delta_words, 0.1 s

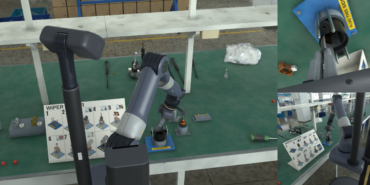R 93 1078 1417, -36 93 6, -10 2 -100, 5. Base. Camera 1200, -1 53 85, 100 2 0

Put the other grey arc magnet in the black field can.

R down 5 tipaway 0 close 5 B500500500
